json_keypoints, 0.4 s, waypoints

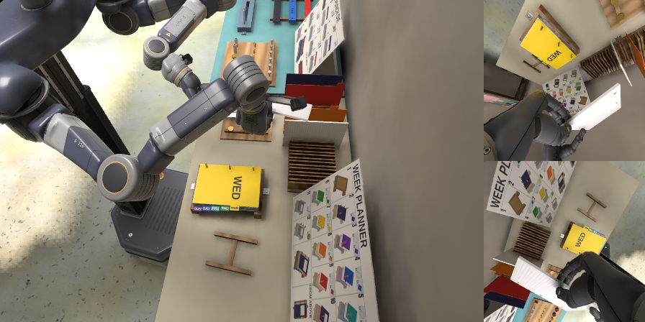R 582 2 363, 5 86 -51, -7 -51 -86, 5, tips 15 35 124, 24 55 125, 7 55 125, -10 40 66, -22 39 59. L 484 16 359, 99 2 10, -9 48 87, 0, tips 14 -38 124, 24 -53 125, 5 -53 125, -10 -43 56, -22 -42 51. Base. Camera 694 -528 956, -19 52 -84, 96 28 -5
{"right": {"points": [576.0, -101.1, 424.3, 583.3, 8.0, 373.5, 581.5, -4.9, 351.7], "thumb": [15.3, 34.5, 124.4], "index": [24.2, 55.0, 125.5], "middle": [6.6, 54.7, 125.4], "ring": [-9.9, 40.3, 65.8], "little": [-21.7, 39.3, 59.4]}, "left": {"points": [364.2, 14.2, 347.6, 482.7, 21.2, 368.1, 484.6, 11.5, 350.7], "thumb": [14.3, -38.2, 123.9], "index": [23.5, -53.0, 125.4], "middle": [5.2, -52.6, 124.9], "ring": [-10.5, -42.8, 55.6], "little": [-22.0, -42.0, 51.1]}, "base": [0.0, 0.0, 0.000]}

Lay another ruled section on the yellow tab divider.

{"right": {"points": [575.7, -101.3, 424.7, 582.9, 6.5, 371.5, 581.4, -3.7, 354.4], "thumb": [16.2, 46.7, 121.0], "index": [22.8, 48.1, 124.0], "middle": [5.8, 48.4, 123.1], "ring": [-9.9, 40.4, 63.8], "little": [-20.7, 39.3, 57.4]}, "left": {"points": [364.1, 14.2, 347.5, 482.4, 21.3, 368.6, 484.4, 11.4, 350.7], "thumb": [11.1, -58.2, 115.9], "index": [21.5, -44.0, 122.4], "middle": [5.2, -44.6, 120.9], "ring": [-10.7, -43.1, 55.2], "little": [-21.2, -41.1, 51.9]}, "base": [0.0, 0.1, 0.000]}
